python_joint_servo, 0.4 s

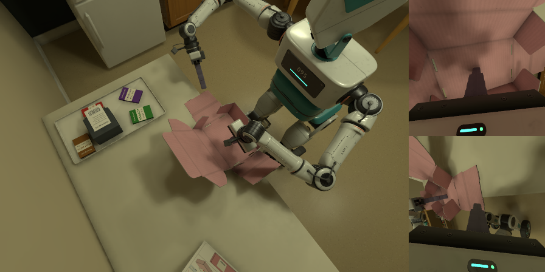R joints 86 87 -92 106 132 -64 30, 410 -285 821, 14 71 -69, -33 -62 -71, 0. L joints 71 23 -64 97 -100 93 -111, 458 13 795, 1 -30 -96, 0 -96 30, 0. Torso joints 209. Base. Camera 794 265 1808, -22 -31 -92, -83 56 1
right.servo_j([1.496, 1.510, -1.603, 1.849, 2.306, -1.123, 0.518])
right.gripper.move(0.000)
left.servo_j([1.243, 0.396, -1.121, 1.690, -1.742, 1.629, -1.940])
left.gripper.move(0.000)
torso.move(0.209)
base.move(0.000, 0.000, 0.000)

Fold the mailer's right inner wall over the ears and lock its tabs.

right.servo_j([1.384, 1.533, -1.661, 1.849, 2.348, -1.002, 0.284])
left.servo_j([1.226, 0.397, -1.133, 1.682, -1.750, 1.616, -1.948])
